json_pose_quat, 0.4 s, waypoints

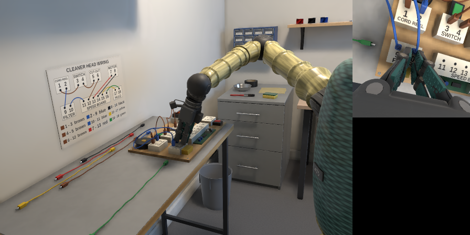R 580 -368 64, 32 -14 -94, -39 -92 1, 11. Camera 500 701 499, 9 -95 -31, -100 -7 -6
{"arm": {"position": [0.580, -0.368, 0.064], "rotation": [0.039, 0.964, -0.194, 0.175], "gripper": 0.011}}

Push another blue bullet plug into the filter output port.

{"arm": {"rotation": [0.040, 0.965, -0.192, 0.176], "gripper": 0.025}}
